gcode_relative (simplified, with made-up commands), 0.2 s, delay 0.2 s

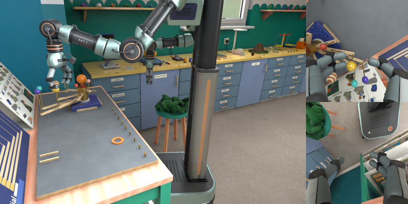R 174 -255 46, 0 -3 -100, 13 99 -3, 60, tips 0 -39 146, 12 38 146, -12 38 146. L 576 249 178, 1 0 -100, 28 96 0, 45, tips 0 32 130, 12 -30 131, -12 -30 131. Base. Camera 231 1138 477, -5 -92 -39, -100 5 1

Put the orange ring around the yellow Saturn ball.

T1 G91 G1 X0.0 Y0.0 Z0.0 A0.0 B0.0 C0.0 S59.8
T2 G91 G1 X-16.5 Y12.4 Z-7.8 A0.0 B0.0 C0.0 S49.9
